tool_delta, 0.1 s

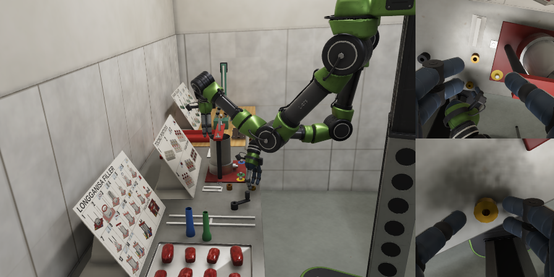R 162 735 1336, 0 100 1, 52 0 85, 36, tips 0 -27 145, 12 26 147, -12 25 147. L -26 492 1381, 2 100 -1, 3 1 100, 40, tips 0 29 146, 12 -28 147, -12 -28 147. Base. Camera 1567, -2 36 93, 100 5 0

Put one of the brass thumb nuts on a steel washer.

R499500515500500500500t500500500i500501500m500501500 L500500500500500500501t500499500i500500500m500499501 B500500500
